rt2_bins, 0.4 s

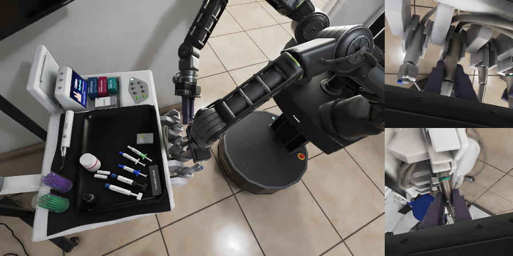R 579 -96 745, 30 79 -53, -74 -15 -65, 16. L 615 22 726, 4 -14 -99, -15 -98 13, 20. Camera 767 231 1364, -27 -41 -87, -91 40 10

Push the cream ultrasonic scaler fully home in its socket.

0 140 125 116 127 126 128 240 128 128 128 128 128 128 239
